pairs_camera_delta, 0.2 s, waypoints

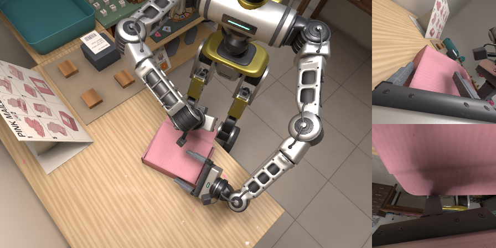R 71 -15 894, 34 0 94, -89 -32 32, 0. L -7 146 852, -81 -43 39, 38 -90 -19, 99. Base. Camera 920, 7 -43 -90

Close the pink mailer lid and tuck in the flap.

R: position x=-9 y=+17 z=+8 rotation rx=-5.9 ry=-2.1 rz=+2.2 grip=+4 | L: position x=+1 y=-4 z=+2 rotation rx=+0.9 ry=+0.5 rz=+0.8 grip=-2 | base forward=+0 left=+0 turn_left=+0.0
